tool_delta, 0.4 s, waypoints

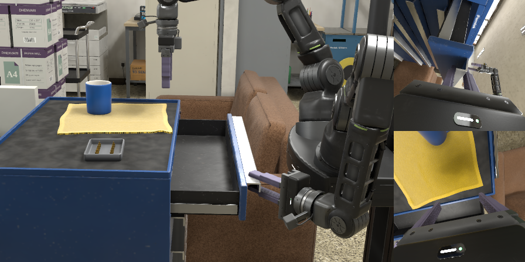R -86 348 1653, 0 100 0, 0 0 100, 110. L 152 499 1203, -67 0 74, 0 -100 0, 24. Camera 563, 1 30 95, 100 -2 0

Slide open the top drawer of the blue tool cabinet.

R500500500500500500500 L442501447501499500477
